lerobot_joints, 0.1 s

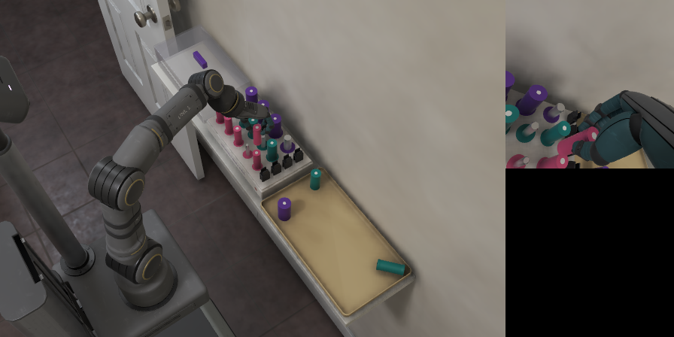R joints -23 0 3 101 -35 61 69, 470 108 183, 0 0 -100, 86 -51 0, 13, tips 13 27 104, 19 50 105, 3 53 105. Torso joints 478. Base. Camera 12 -651 1347, 28 48 -83, 83 -56 -4
{"j1.pos": -23.2, "j2.pos": 0.4, "j3.pos": 2.6, "j4.pos": 101.2, "j5.pos": -35.2, "j6.pos": 60.9, "j7.pos": 69.2, "grip.pos": 16, "thumb_x.pos": 13.0, "thumb_y.pos": 26.6, "thumb_z.pos": 104.4, "index_x.pos": 18.5, "index_y.pos": 50.5, "index_z.pos": 105.2, "middle_x.pos": 3.4, "middle_y.pos": 53.2, "middle_z.pos": 105.4, "t1.pos": 478.1, "forward.pos": 0.0, "left.pos": 0.0, "turn_left.pos": 0.0}

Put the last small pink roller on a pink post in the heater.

{"j1.pos": -26.0, "j2.pos": 2.5, "j3.pos": 5.3, "j4.pos": 103.6, "j5.pos": -37.8, "j6.pos": 60.5, "j7.pos": 77.2, "grip.pos": 0, "thumb_x.pos": 13.1, "thumb_y.pos": 36.6, "thumb_z.pos": 101.4, "index_x.pos": 17.5, "index_y.pos": 45.5, "index_z.pos": 103.2, "middle_x.pos": 3.4, "middle_y.pos": 48.2, "middle_z.pos": 103.4, "t1.pos": 478.1, "forward.pos": 0.1, "left.pos": 0.1, "turn_left.pos": 0.0}
